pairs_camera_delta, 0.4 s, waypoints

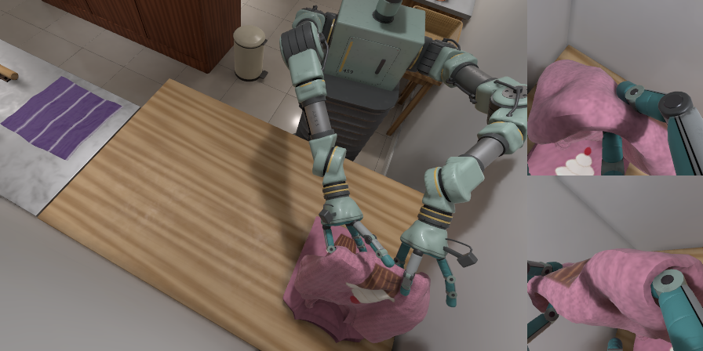R 197 197 621, 18 97 -15, -41 22 88, 123, tips 0 -104 134, 1 1 142, -89 51 135. L 312 243 604, -28 95 13, -63 -8 -78, 59, tips 0 10 147, 79 -46 142, -7 -9 147. Base. Camera 1003, 7 -45 -89

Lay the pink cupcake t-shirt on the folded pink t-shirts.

R: position x=-1 y=+2 z=+3 rotation rx=+1.4 ry=+0.4 rz=+0.0 grip=-1 thumb thumb_x=+0 thumb_y=+0 thumb_z=+0 index index_x=+0 index_y=-1 index_z=+0 middle middle_x=+0 middle_y=+0 middle_z=+0 | L: position x=+0 y=+2 z=+3 rotation rx=+1.0 ry=+0.6 rz=+0.1 grip=-15 thumb thumb_x=+0 thumb_y=-4 thumb_z=-2 index index_x=+0 index_y=+0 index_z=+0 middle middle_x=+2 middle_y=+5 middle_z=-2 | base forward=+0 left=+0 turn_left=+0.0
